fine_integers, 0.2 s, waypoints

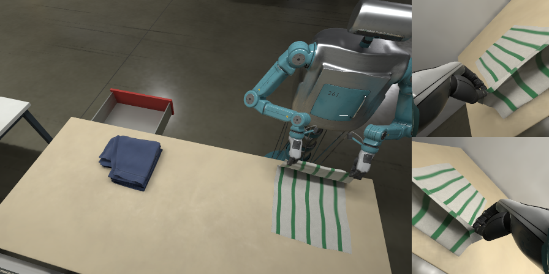R 358 -151 955, -1 0 -100, 100 0 -1, 0, tips 14 46 121, 22 52 125, 4 54 125. L 356 139 956, 0 0 -100, -100 0 0, 0, tips 14 -44 123, 20 -55 125, 4 -51 123. Base. Camera 1052 -418 1951, -59 -15 -80, -25 97 1
35820,-15098,95530,-22131,-22193,80,0,1389,4639,12140,2249,5197,12486,399,5442,12490,35638,13921,95554,22221,-22165,50,0,1440,-4389,12270,2030,-5480,12544,379,-5082,12335,0,0,0

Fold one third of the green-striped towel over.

37717,-15265,94529,-22145,-22209,51,0,1885,6886,10938,1896,3343,11553,517,4451,11970,37624,13847,94654,22182,-22125,-55,0,1903,-6981,10941,1909,-3427,11558,462,-4419,11960,4,5,2
